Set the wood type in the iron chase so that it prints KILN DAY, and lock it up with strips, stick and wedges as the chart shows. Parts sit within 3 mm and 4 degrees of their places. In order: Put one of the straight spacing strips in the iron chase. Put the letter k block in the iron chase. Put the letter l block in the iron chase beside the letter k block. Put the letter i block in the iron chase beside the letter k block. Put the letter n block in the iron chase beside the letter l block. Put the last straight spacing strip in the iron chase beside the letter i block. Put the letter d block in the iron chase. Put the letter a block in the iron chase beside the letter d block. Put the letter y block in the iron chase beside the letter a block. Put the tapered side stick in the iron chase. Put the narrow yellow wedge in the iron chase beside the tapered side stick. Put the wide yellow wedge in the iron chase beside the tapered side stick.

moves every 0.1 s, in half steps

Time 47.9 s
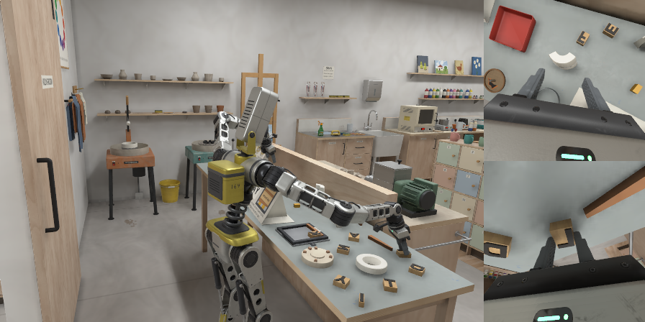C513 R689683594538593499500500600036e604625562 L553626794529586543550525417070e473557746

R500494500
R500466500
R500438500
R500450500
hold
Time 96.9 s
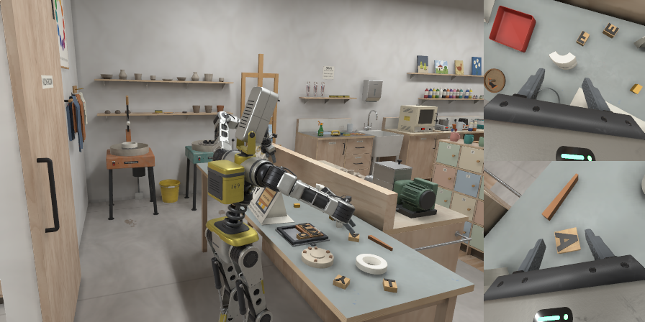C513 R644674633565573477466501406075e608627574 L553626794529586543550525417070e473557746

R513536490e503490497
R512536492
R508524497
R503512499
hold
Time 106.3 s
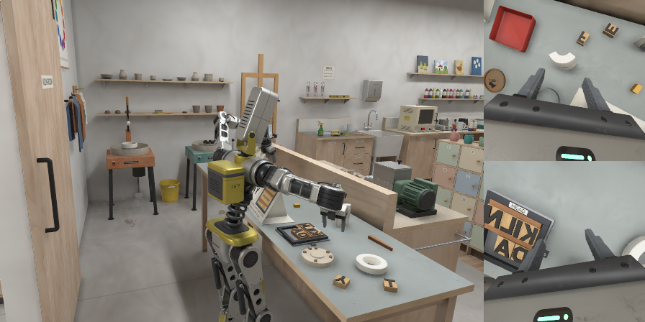C513 R615665613517595526584500446074e583599532 L553626794529586543550525417070e473557746

R534488443492538499500
R529488438493538497500e472484484
R523488436495538496500e463484480
R520490434497538497500
R514492432496538498500
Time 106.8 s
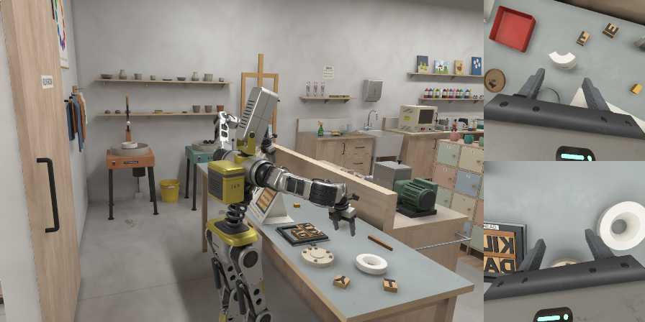C513 R622662597526596514560495420074e575594527 L553626794529586543550525417070e473557746

R511492430496538498500
R504492430497538497500
R501494428499538497500
R496496429501538498500
R490498428501538498500
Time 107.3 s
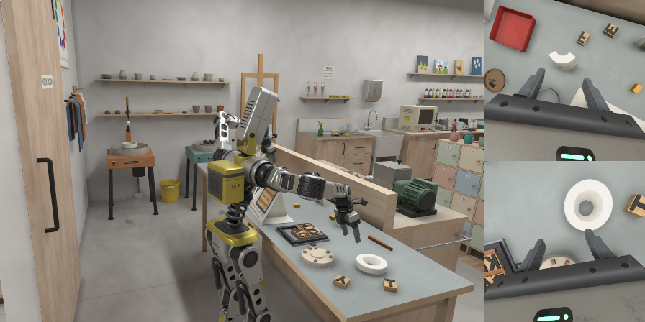C513 R623660578531595502528493404074e563586524 L553626794529586543550525417070e473557746

R485500428501538498500
R480502430501538498500e447482492
R476504431503538499500e444488493
R473508432503538499500e447484497
R470510433503538499500
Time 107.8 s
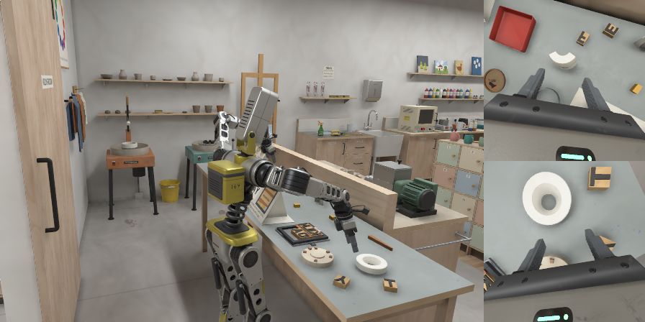C513 R618661559531595493493495400074e549581522 L553626794529586543550525417070e473557746

R465514435504538502500
R462518438506538502500
R460524441506538502500
R459528443504538502500
R461534450503536503500
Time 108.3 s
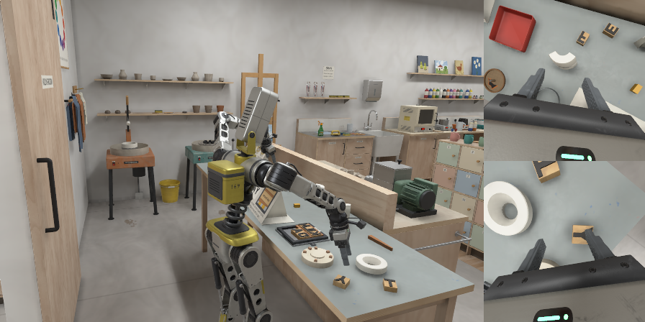C513 R608667543527596487459499409074e538578523 L553626794529586543550525417070e473557746

R465538461503534503500e486510498
R474536474503528503500
R487528484503518503500
R494518493501510503500
R498508499
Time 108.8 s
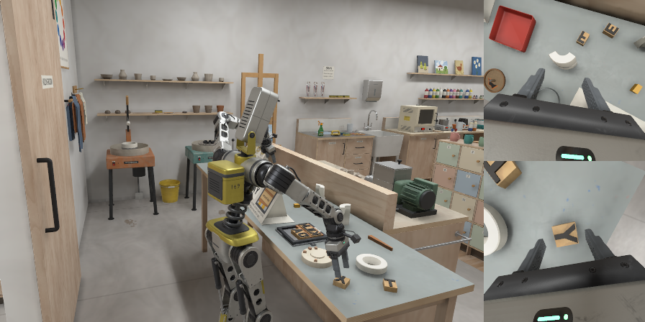C513 R602675536521597484440500420074e537580522 L553626794529586543550525417070e473557746

R500502500
hold
hold
R501520498
R502538496
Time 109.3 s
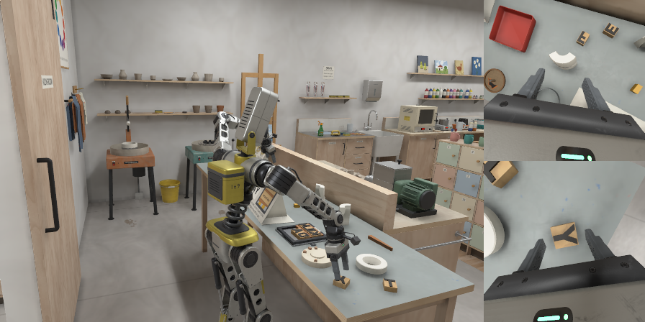C513 R602677536521597484440500420074e538581522 L553626794529586543550525417070e473557746

R503536497
R503524499
R502512501
hold
hold
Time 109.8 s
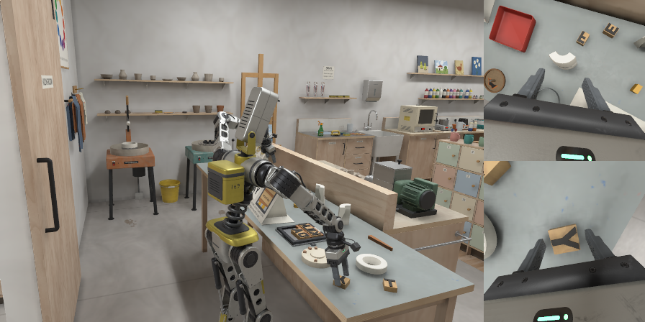C513 R603682536521597484440500420074e541583521 L553626794529586543550525417070e473557746

R500500500500500500460
R500500500500500500460
R500500500500500500460
R500500500500500500490
R500494500500500500490
R500464500500500500490
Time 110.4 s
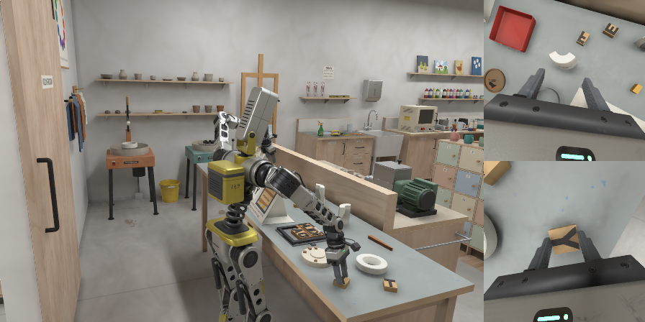C513 R603682536521597484440500420049e541583521 L553626794529586543550525417070e473557746

R500438500
R499452502
R498482499
hold
hold
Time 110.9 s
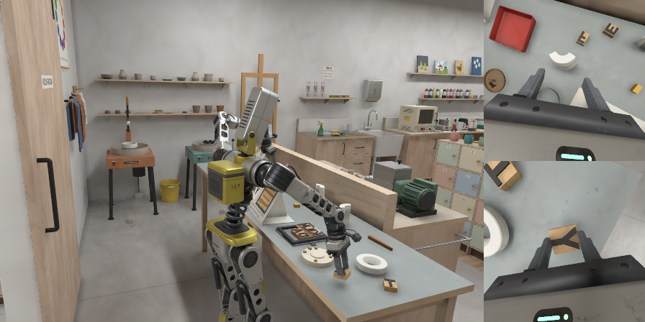C513 R603673536521597484440500420049e536579522 L553626794529586543550525417070e473557746

hold
hold
R506488520499490502500
R515476541498478504500e512502498
R519474561496468505500
R524480571496464505500
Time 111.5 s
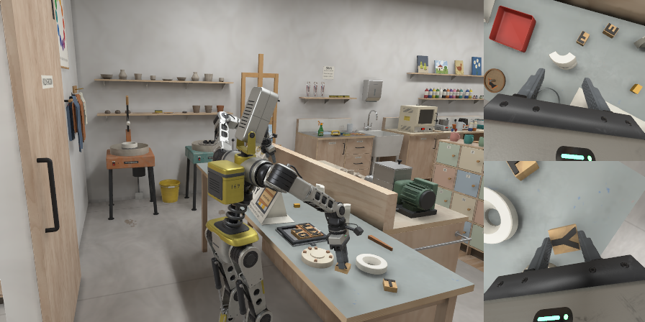C513 R605670541521597485449498414049e539579522 L553626794529586543550525417070e473557746

R524488576496462505500
R523492578498460506500
R520492579498460506500
R517494577498462506500
R514496578498462506500
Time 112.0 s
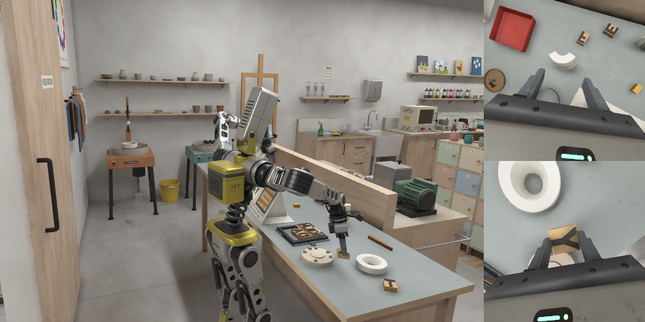C513 R611667564520597490486493401049e554583522 L553626794529586543550525417070e473557746

R512496577498462506500
R510496576498462506500
R509498576498460506500
R504498576499460506500
R500498574499462506500
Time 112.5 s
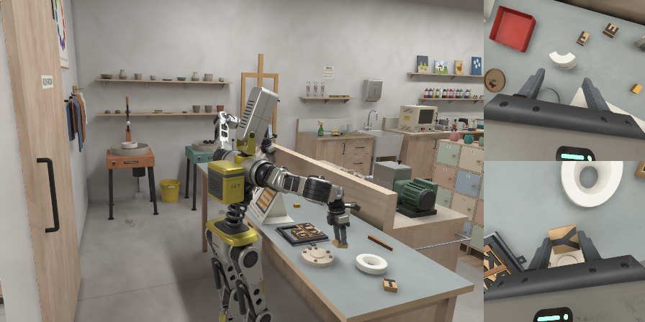C513 R613666584518598495523491403049e571591526 L553626794529586543550525417070e473557746

R497500573499462506500
R495500572499462506500
R490500572500462504500
R489500571500460504500
R485500570500460504500
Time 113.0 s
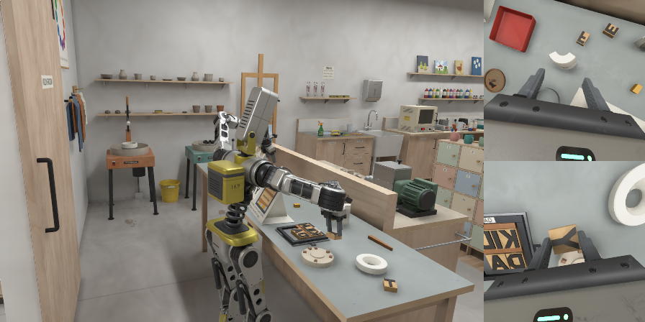C513 R611666604514599500556492417049e587601534 L553626794529586543550525417070e473557746

R481500568502462505500
R476500566503462503500
R475500563503462503500e540522544
R471502562503460503500
R467502560505460504500
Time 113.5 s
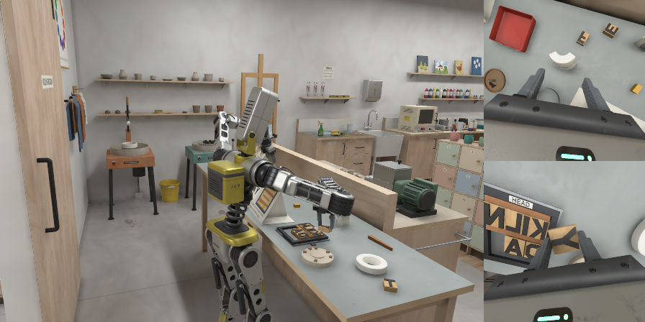C513 R606666619510599505579495439049e598609546 L553626794529586543550525417070e473557746

R463502556505462504500
R460502552505462504500
R458502552506462502500
R454502550506460502500
R452502545506460502500
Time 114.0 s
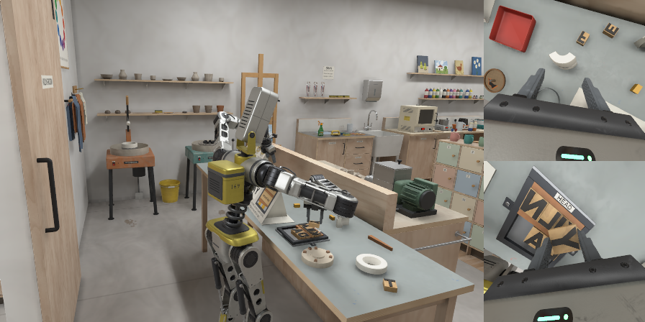C513 R594667635503599512597500475049e605615558 L553626794529586543550525417070e473557746

R451504542507462503500
R448506539508462501500
R447506536508462501500
R446508533510462502500
R448512530510462502500
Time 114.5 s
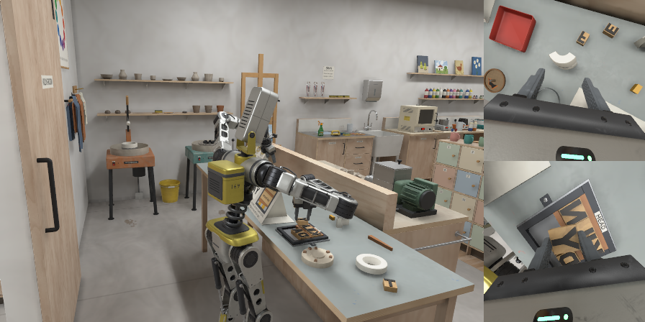C513 R580668645496598519599502511049e608621568 L553626794529586543550525417070e473557746

R452516525509466500500
R460520517509470500500
R474520510506478501500
R487516505504486500500
R495510502502492501500
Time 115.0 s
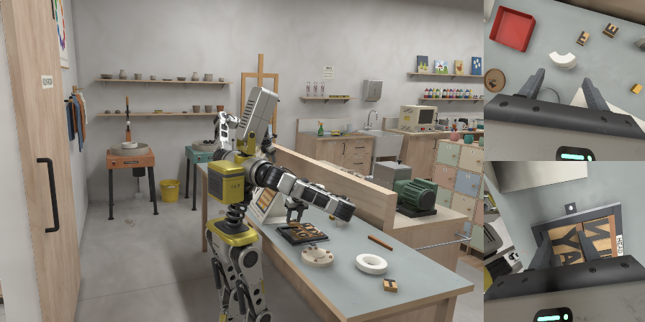C513 R571673650491597524594501534049e608626572 L553626794529586543550525417070e473557746

hold
R502500501500500500500
hold
R501502498
R501510498
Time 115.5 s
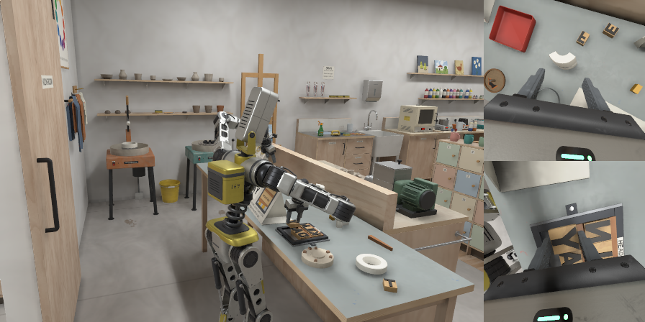C513 R571674650490597524593501536049e608626572 L553626794529586543550525417070e473557746

R501520498501500498500
R502518494
R503508493
R502502494
hold
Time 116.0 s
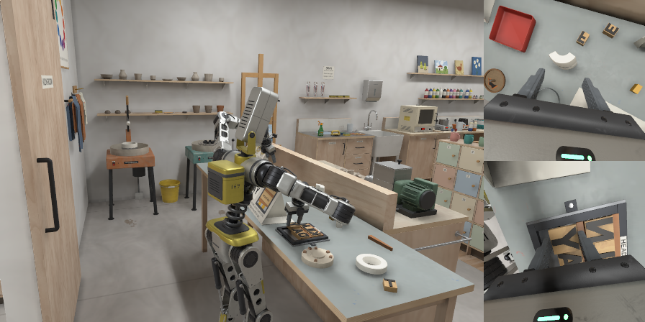C513 R572677649491597524593500536049e607627570 L553626794529586543550525417070e473557746

R501508498
R503514499
R504516500
R506514501
hold
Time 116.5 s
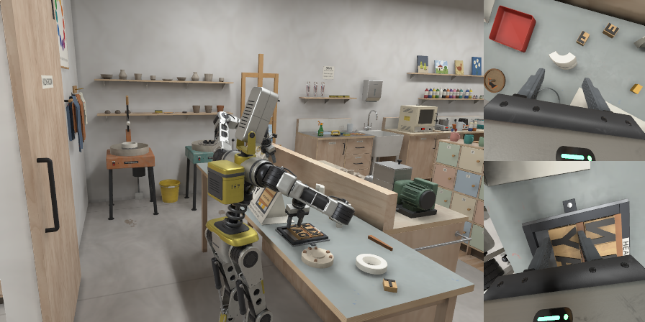C513 R572680649491597524593500536049e606628569 L553626794529586543550525417070e473557746

R503504499
hold
hold
hold
R501502498500500500510
R501502498500500500505
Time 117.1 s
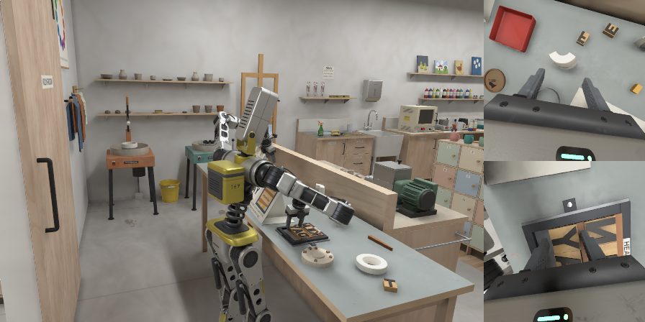C513 R572680649491596525593500536059e606628569 L553626794529586543550525417070e473557746

hold
hold
R502488501
R500466500e509480508
R514458502500500496500
